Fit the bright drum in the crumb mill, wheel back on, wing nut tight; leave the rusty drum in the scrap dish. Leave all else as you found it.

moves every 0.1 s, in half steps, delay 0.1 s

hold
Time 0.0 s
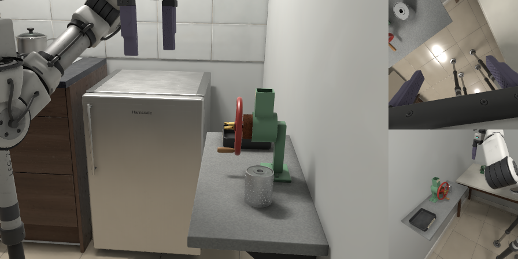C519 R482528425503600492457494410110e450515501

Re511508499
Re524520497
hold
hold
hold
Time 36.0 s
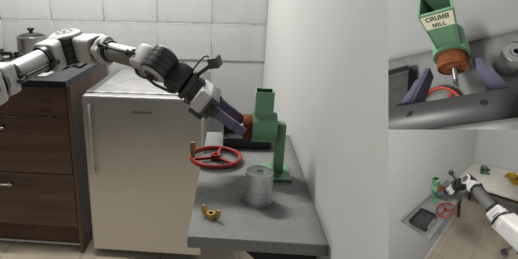C519 R529577477581558493491500400076e414544541

R509504500
R504502500
hold
hold
R500500500500500500460
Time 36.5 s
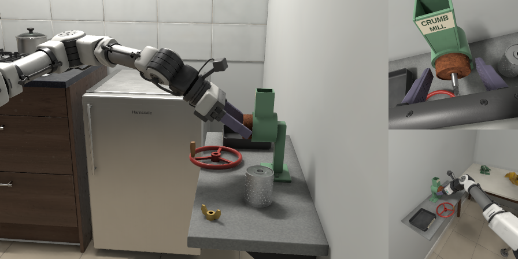C519 R532579477581558493491500400076e416545541

R500500500500500500460
R500500500500500500460
R500500500500500500460
R500500500500500500460
R500500500500500500490
R497500501500500500490
R491500500500500500490
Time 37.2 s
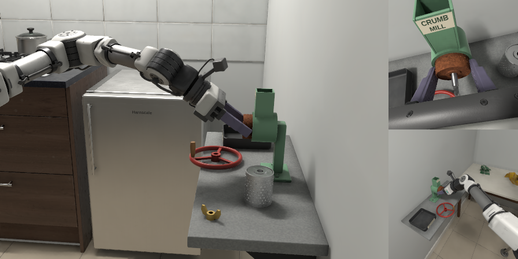C519 R532579477581558493491500400055e416545541

R484500501
R471498502
R458498505
R447498504
R440500506
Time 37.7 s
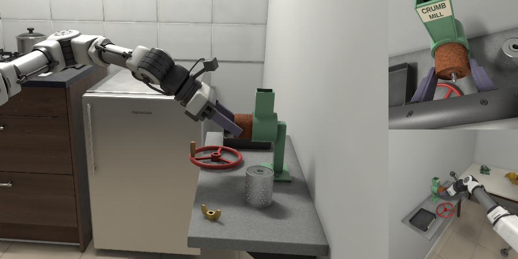C519 R527579477581558493491500400055e412544543

R438500505
R438498505
R443500505
R454500505
R468500516
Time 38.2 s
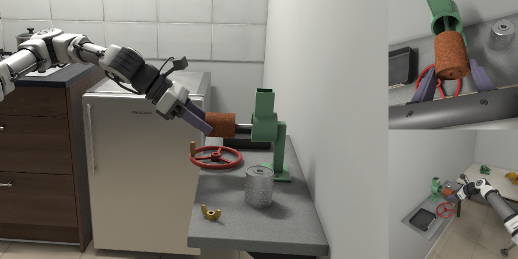C519 R510578479581558493491500400055e398544548

R481502533
R496506557e448502512
R512510580500498500500
R530510588
R543510584500498500500
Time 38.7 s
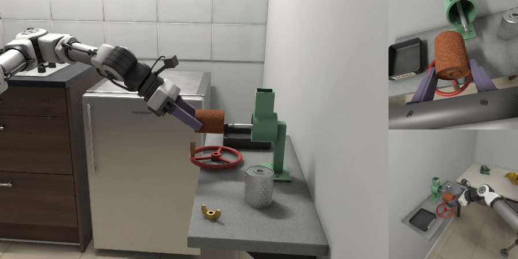C519 R505580491581558493492500400055e387545550

R554508580
R560508576501498498500
R562506575
R564508576500498500500
R562508575500496500500
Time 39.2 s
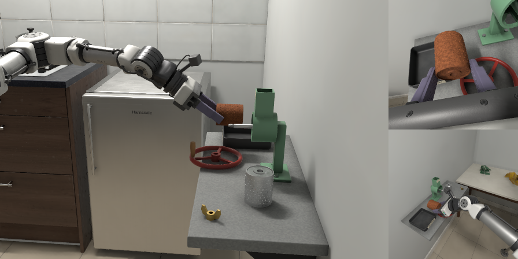C519 R520582513581558494493500400055e389547550

R559510569
R540520547
R520526524e512512499
R506518507
hold
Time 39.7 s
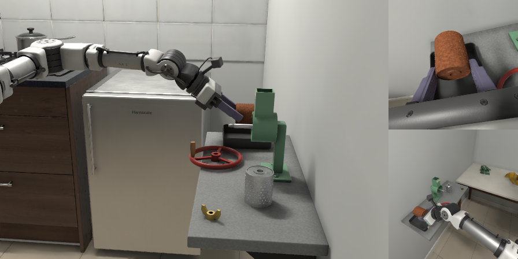C519 R533587527581558495495500400055e397551549

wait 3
R500498500
hold
R500496500
hold
hold
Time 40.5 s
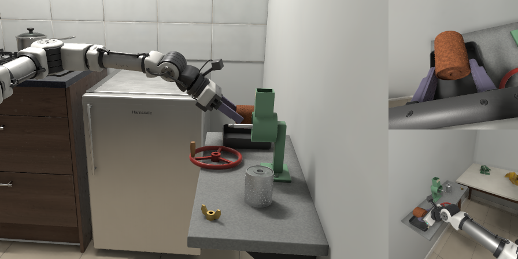C519 R533587528581558496495500400055e397551549

R500500500
hold
R500506500
R500516500
R501528498
R500538500
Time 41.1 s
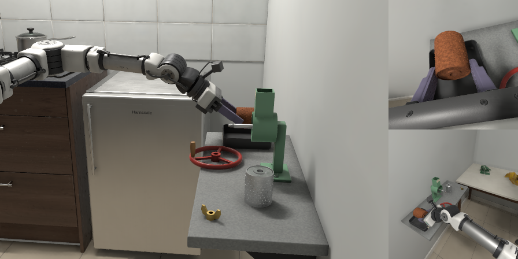C519 R533590528581558495495500400055e397552549

R500540500
R500534500
R500522500
R498514499
R497508501500500500513
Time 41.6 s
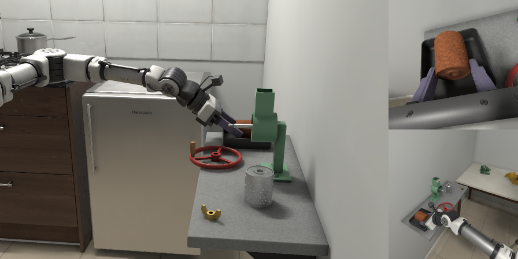C519 R533598527581558496495500400055e398558549

hold
hold
hold
hold
hold
